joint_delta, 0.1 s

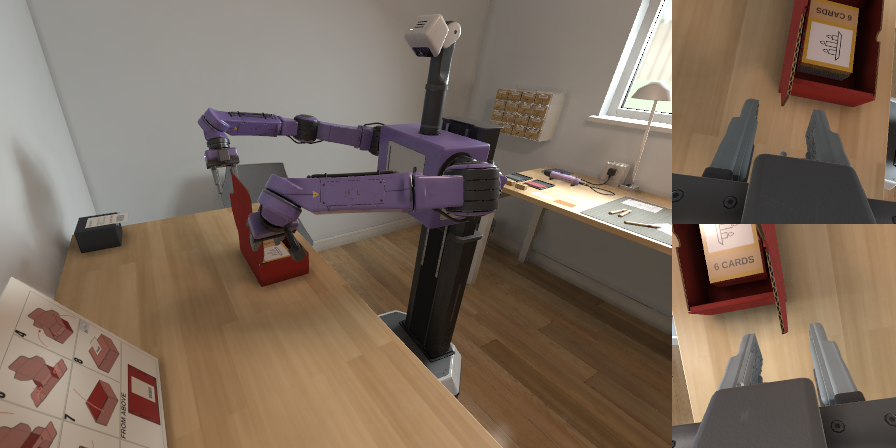R joints 98 28 89 46 -23 -112 -40, 649 -190 196, -6 46 -88, 99 11 -1, 43. L joints 113 44 63 76 -14 -75 -44, 609 165 189, 7 -64 -76, -99 -13 2, 43. Torso joints 684. Base. Camera 730 839 579, -36 -81 -45, -92 39 3

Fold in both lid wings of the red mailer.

R481500494521478542486500 L481482497503487536488500 B500500500
